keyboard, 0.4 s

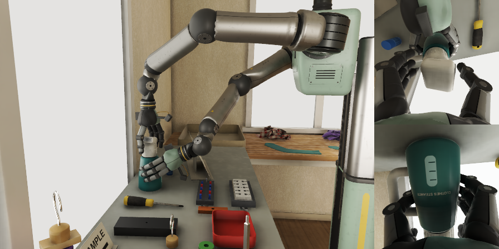R -152 365 1048, -88 45 12, -13 0 -99, 72, tips 0 -47 145, 23 47 146, 0 43 147, -23 36 146. L -147 269 1047, 0 100 0, -40 0 -92, 88, tips 0 53 145, 23 -52 147, 0 -53 147, -23 -52 146. Base. Camera 436, 0 17 99, 100 0 0

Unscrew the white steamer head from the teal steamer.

R> x15 L> w2 e48
